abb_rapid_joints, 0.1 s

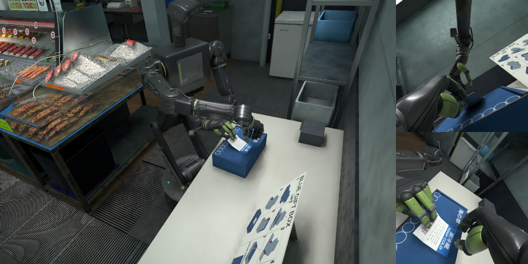R joints 90 17 -100 60 130 -66 -72, 536 -11 145, -1 0 -100, -24 97 0, 20, tips 15 29 125, 21 64 126, 4 65 125, -13 65 122, -27 67 109. L joints 25 1 -79 92 -74 -97 87, 453 -38 113, 85 22 -49, -45 -19 -87, 0, tips 15 -42 123, 24 -52 125, 7 -52 125, -10 -43 56, -22 -42 51. Torso joints 435. Base. Camera 1116 -714 870, -65 46 -60, 62 78 -7
T_ROB_R: MoveAbsJ [89.5,16.5,-100.4,60.0,130.2,-65.6,-71.6], vmax, fine, tool0;
T_ROB_R: g_MoveTo 20.1;
T_ROB_R: Set_thumb [15.1,29.1,124.6];
T_ROB_R: Set_index [20.5,63.7,125.7];
T_ROB_R: Set_middle [3.7,64.6,125.5];
T_ROB_R: Set_ring [-12.7,64.7,121.9];
T_ROB_R: Set_little [-27.4,67.1,109.4];
T_ROB_L: MoveAbsJ [25.2,0.7,-79.4,91.5,-73.6,-96.7,87.1], vmax, fine, tool0;
T_ROB_L: g_MoveTo 0.0;
T_ROB_L: Set_thumb [15.1,-41.8,123.4];
T_ROB_L: Set_index [24.2,-51.7,124.7];
T_ROB_L: Set_middle [6.6,-52.0,124.9];
T_ROB_L: Set_ring [-9.8,-43.2,55.9];
T_ROB_L: Set_little [-21.7,-41.7,50.7];
Set_torso [435.5];
Set_base [0.0,0.0,0.0];

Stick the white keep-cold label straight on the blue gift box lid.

T_ROB_R: MoveAbsJ [89.6,16.5,-100.4,60.0,130.2,-65.5,-71.6], vmax, fine, tool0;
T_ROB_R: g_MoveTo 20.0;
T_ROB_R: Set_index [20.5,63.9,125.7];
T_ROB_R: Set_ring [-12.7,64.6,121.9];
T_ROB_R: Set_little [-27.4,67.0,109.4];
T_ROB_L: MoveAbsJ [25.3,-0.6,-79.0,89.9,-73.9,-97.7,87.1], vmax, fine, tool0;
T_ROB_L: Set_thumb [16.0,-57.1,117.3];
T_ROB_L: Set_index [21.2,-41.5,120.1];
T_ROB_L: Set_middle [5.1,-42.1,119.1];
T_ROB_L: Set_ring [-9.9,-43.4,55.8];
T_ROB_L: Set_little [-21.3,-41.7,50.6];
Set_base [0.1,-0.2,0.0];
